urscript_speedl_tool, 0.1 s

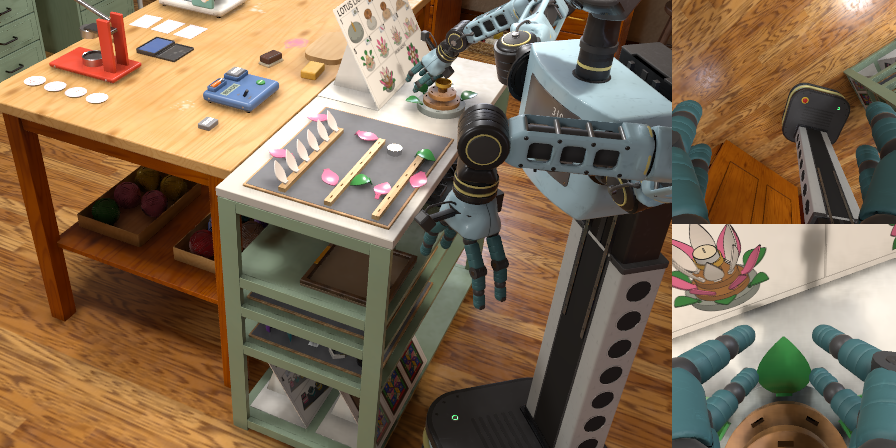R 269 1006 2087, -40 81 44, 73 -2 69, 40, tips 19 -28 132, 19 28 131, -19 28 131, -19 -28 131. L 204 728 896, 0 100 0, -48 0 88, 112, tips 19 66 131, 19 -66 131, -19 -66 131, -19 66 131. Base. Camera 1918, 2 59 81, 100 -3 0

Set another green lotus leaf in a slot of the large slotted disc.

speedl(in_tool([0.000, 0.000, 0.000, 0.00, 0.00, 0.00]), a=5) # right
rq_move(165) # right
set_thumb([0.000, 0.000, 0.000]) # right
set_index([0.000, 0.000, 0.000]) # right
set_middle([0.000, 0.000, 0.000]) # right
set_ring([0.000, 0.000, 0.000]) # right
speedl(in_tool([0.000, 0.000, 0.000, 0.00, 0.00, 0.00]), a=5) # left
rq_move(0) # left
set_thumb([0.000, 0.000, 0.000]) # left
set_index([0.000, 0.000, 0.000]) # left
set_middle([0.000, 0.000, 0.000]) # left
set_ring([0.000, 0.000, 0.000]) # left
set_base([0.000, 0.000, 0.00])
